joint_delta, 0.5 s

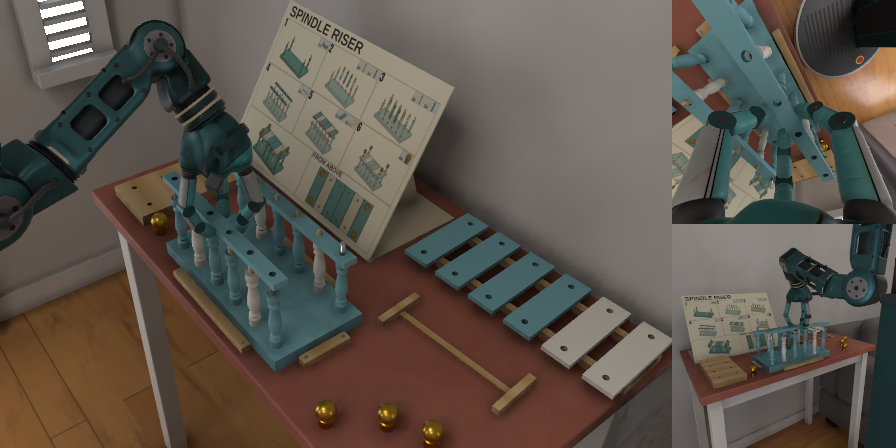R joints -21 -6 122 -39 -99 -120, 359 32 154, 0 -2 -100, -63 78 -1, 30, tips 0 -23 153, 20 12 154, -20 12 152. Torso joints 768. Base. Camera 114 -722 763, 38 69 -62, 88 -48 1

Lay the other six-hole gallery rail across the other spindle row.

R499494489503515508485t500502500i494497498m503499499 B500500500
